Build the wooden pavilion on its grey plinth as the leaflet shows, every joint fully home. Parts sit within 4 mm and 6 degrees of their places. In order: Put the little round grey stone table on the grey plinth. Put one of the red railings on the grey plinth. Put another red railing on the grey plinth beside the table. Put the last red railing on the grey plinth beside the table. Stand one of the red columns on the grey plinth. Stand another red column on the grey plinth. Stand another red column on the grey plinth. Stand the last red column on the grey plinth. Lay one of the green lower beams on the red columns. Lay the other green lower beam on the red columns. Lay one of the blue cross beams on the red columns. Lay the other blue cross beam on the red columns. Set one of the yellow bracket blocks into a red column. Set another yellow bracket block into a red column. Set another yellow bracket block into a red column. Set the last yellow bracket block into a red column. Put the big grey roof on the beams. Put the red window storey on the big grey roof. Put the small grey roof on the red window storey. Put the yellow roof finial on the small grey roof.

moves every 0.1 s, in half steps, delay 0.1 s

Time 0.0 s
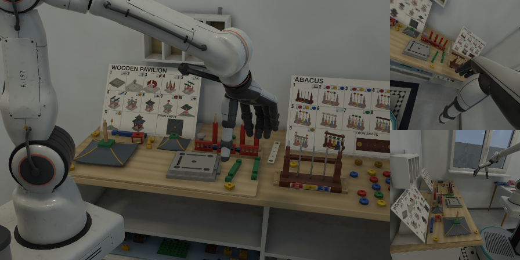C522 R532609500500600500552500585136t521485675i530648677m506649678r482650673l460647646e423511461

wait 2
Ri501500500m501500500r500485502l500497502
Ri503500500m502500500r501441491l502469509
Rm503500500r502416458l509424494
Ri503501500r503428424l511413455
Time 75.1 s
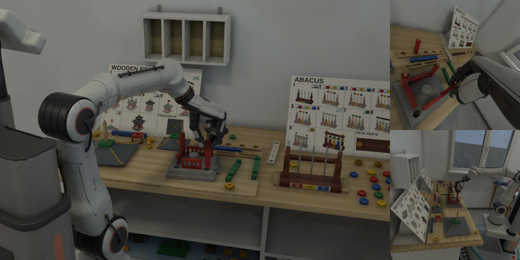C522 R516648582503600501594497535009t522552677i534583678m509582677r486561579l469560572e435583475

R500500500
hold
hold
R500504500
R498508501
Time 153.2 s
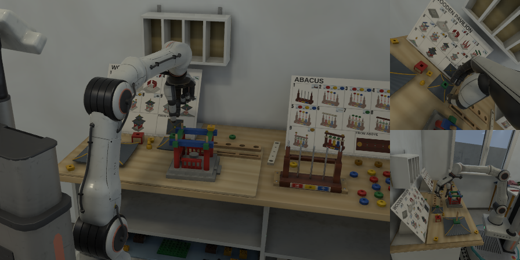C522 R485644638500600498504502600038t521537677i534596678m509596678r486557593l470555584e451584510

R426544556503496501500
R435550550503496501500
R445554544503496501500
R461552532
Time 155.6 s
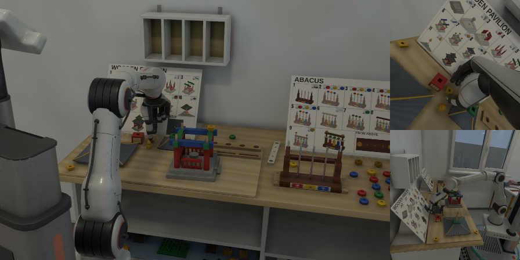C522 R463671655501600499500501600038t521537677i534596678m509597678r486557593l470555584e449588523

R501516497t500507500i500495500m500494500
R501508497i500495500
Rt500506500i500495500m500494500
Rt500505500i500495500m500494500
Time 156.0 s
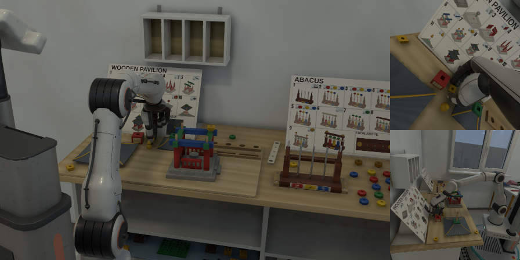C522 R463675655501600499500501600027t521543677i534591678m509591678r486557593l470555584e449588524

Rt500506500i500495500m500494500
Rt500503499i500499500m500498499
Rt500508497i499498499m499497498r500500499l500500499
Rt501513496i499496498m499495497r500500496l501500496
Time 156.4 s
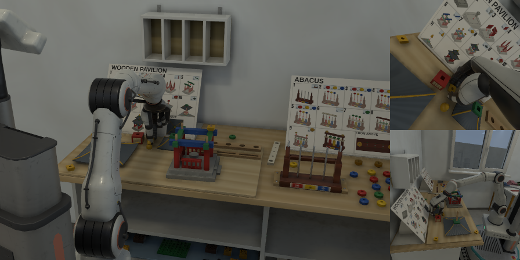C522 R463675655501600499500501600023t521544678i534588679m509588679r486557593l470555584e449588524

Rt501515496i499494498m499493497
Rr500500496l501501496
R501496497r500500496l501501496
R501482497r500501496
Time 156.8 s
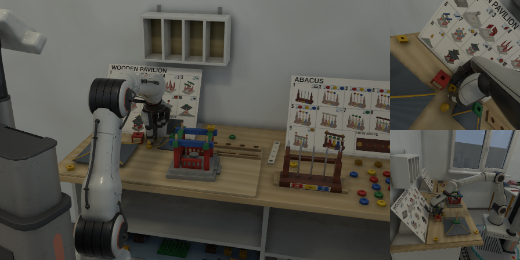C522 R463675655501600499500501600021t522546677i534588678m509588678r486557589l470556580e449588524

R501462494r500501496l501501497
R502440485500502500500r500501496l500501497
R504426469
R510418451500502500500r499501496l500501497
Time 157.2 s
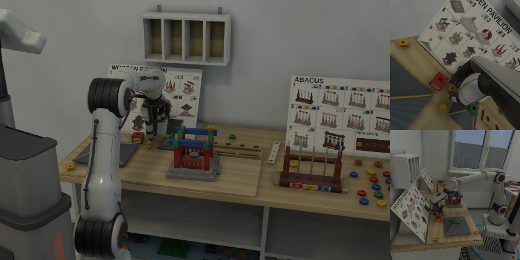C522 R463668654501600499501501600021t522546677i534588678m509588678r486558584l470557576e449587521

R514420437500502500500
R518430423500504500500
R522440415498504501500t500513496r500502498l500501498
R529448411498504501500
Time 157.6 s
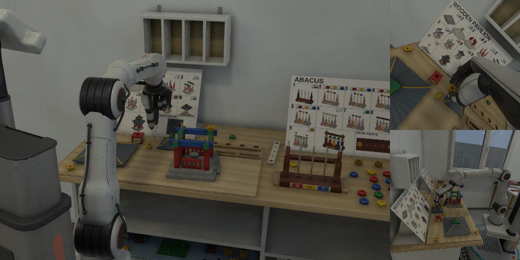C522 R466652641501600501503499600021t522546677i534588678m509588678r486559581l469558573e447583507

R535454409498504501500
R541460408497506499500
R546466412497506499500
R553468412496504500500
